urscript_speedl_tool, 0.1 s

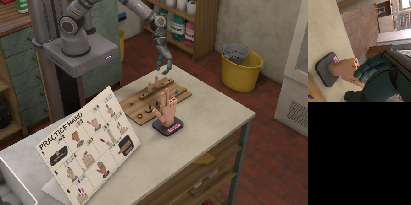R 33 1040 1502, -35 88 -34, 69 -1 -72, 28, tips 13 19 105, 18 59 105, 3 60 105. Base. Camera 1251, 0 63 77, 100 0 0

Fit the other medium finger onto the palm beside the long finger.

speedl(in_tool([0.150, -0.168, 0.039, 0.06, -0.05, 0.06]), a=5)
rq_move(166)
set_thumb([0.000, 0.000, 0.000])
set_index([0.000, 0.000, 0.000])
set_middle([0.000, 0.000, 0.000])
set_base([0.000, 0.000, 0.00])
